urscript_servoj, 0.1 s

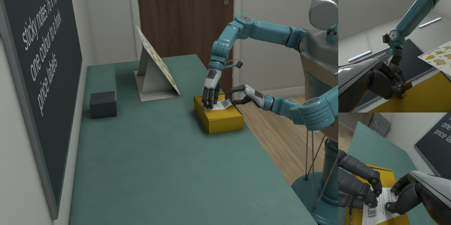R joints 125 17 -107 78 100 -46 17, 648 3 900, 1 1 -100, 71 71 2, 31, tips 15 24 125, 21 69 126, 4 69 125. L joints 100 27 -115 123 -39 -87 121, 576 2 909, 84 -41 -37, -40 0 -92, 14, tips 14 -31 125, 21 -60 126, 4 -61 125. Torso joints 139. Base. Camera 1047 1342 1582, -14 -88 -46, -98 19 -6
servoj([2.1895, 0.2971, -1.8714, 1.3597, 1.7394, -0.7990, 0.2886]) # right
rq_move(174) # right
set_thumb([0.015, 0.024, 0.125]) # right
set_index([0.021, 0.069, 0.126]) # right
set_middle([0.004, 0.069, 0.125]) # right
servoj([1.7443, 0.4719, -2.0115, 2.1501, -0.6819, -1.5261, 2.1096]) # left
rq_move(217) # left
set_thumb([0.014, -0.031, 0.125]) # left
set_index([0.021, -0.060, 0.126]) # left
set_middle([0.004, -0.061, 0.125]) # left
set_torso([0.139])
set_base([0.000, 0.000, 0.0000])

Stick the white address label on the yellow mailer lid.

servoj([2.1835, 0.2945, -1.8765, 1.3538, 1.7405, -0.8053, 0.2827]) # right
rq_move(169) # right
set_index([0.020, 0.069, 0.126]) # right
set_middle([0.004, 0.073, 0.127]) # right
servoj([1.7445, 0.4734, -2.0126, 2.1570, -0.6820, -1.5279, 2.1072]) # left
rq_move(196) # left
set_thumb([0.016, -0.025, 0.124]) # left
set_index([0.021, -0.064, 0.126]) # left
set_middle([0.004, -0.063, 0.126]) # left
